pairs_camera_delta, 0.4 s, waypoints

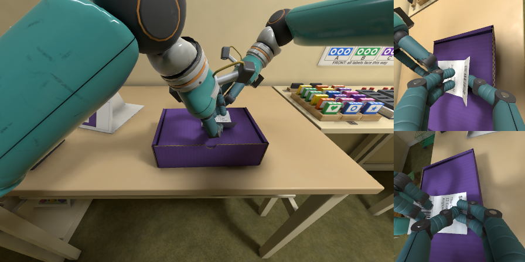R 54 -62 389, -61 76 23, -3 -32 95, 0, tips 0 -7 143, 12 4 146, -12 -1 143. L 48 -28 321, 40 33 86, 1 93 -37, 17, tips 0 19 145, 12 -16 146, -12 -15 146. Base. Head 0 38. Camera 1044, 0 -79 -61

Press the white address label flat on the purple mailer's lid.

R: position x=+2 y=+9 z=+3 rotation rx=-0.4 ry=+0.2 rz=-0.2 thumb thumb_x=+0 thumb_y=+0 thumb_z=+0 middle middle_x=+0 middle_y=+7 middle_z=+4 | L: position x=+2 y=+7 z=-13 rotation rx=-14.1 ry=+0.3 rz=-0.3 grip=+5 thumb thumb_x=+0 thumb_y=+3 thumb_z=+1 index index_x=+0 index_y=+0 index_z=+0 middle middle_x=+0 middle_y=+0 middle_z=+0 | base forward=+0 left=+0 turn_left=+0.0
